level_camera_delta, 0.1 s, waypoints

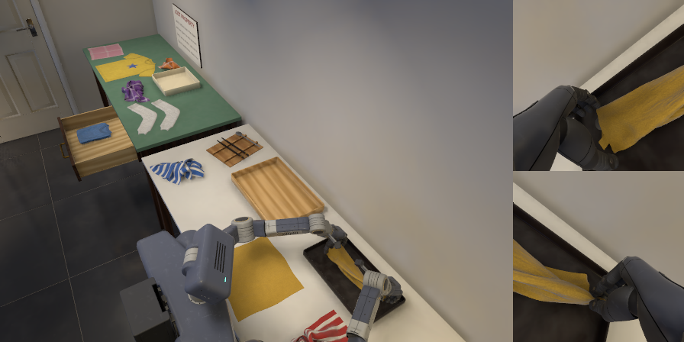R 494 1302 749, 0 100 0, 86 0 50, 0, tips 14 40 125, 22 51 126, 4 50 126, -13 47 122, -27 49 109. L 346 1306 981, 0 100 0, -86 0 -50, 78, tips 15 0 124, 21 -93 126, 4 -94 125, -13 -94 121, -28 -95 107. Base. Camera 2159, 0 66 75, 100 0 0

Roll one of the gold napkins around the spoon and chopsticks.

R500500500500500499500t506536481i497478489m501490495r500501500l500501500 L504502503501500498496t500496500i500502500m500501500r500501500l499500500 B500499500
